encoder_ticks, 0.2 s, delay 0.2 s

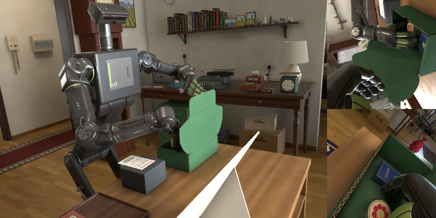R joints 39 22 -39 85 71 -82 -53, 470 -63 24, -1 1 -100, 0 100 1, 91, tips 15 -7 125, 21 100 125, 4 100 125, -13 100 122, -27 100 105. L joints 20 69 -27 138 49 -36 -47, 448 186 217, 88 1 -48, -1 100 0, 57, tips 15 -10 124, 21 -83 125, 4 -82 125, -12 -83 122, -27 -85 109. Torso joints 420. Base. Camera 1059 -903 490, -60 76 -25, 79 60 -7
2496,2294,1601,3017,2850,1112,1441,91,15,-7,125,21,100,125,4,100,125,-13,100,122,-27,100,105,2279,2834,1742,3617,2610,1637,1514,57,15,-10,124,21,-83,125,4,-82,125,-12,-83,122,-27,-85,109,420,0,0,2048

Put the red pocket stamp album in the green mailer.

2513,2297,1607,3038,2859,1090,1466,92,15,-7,125,22,100,125,4,100,125,-13,100,122,-27,100,105,2278,2834,1742,3617,2610,1637,1515,57,15,-10,124,21,-83,125,4,-82,125,-12,-84,122,-27,-85,109,420,0,0,2048
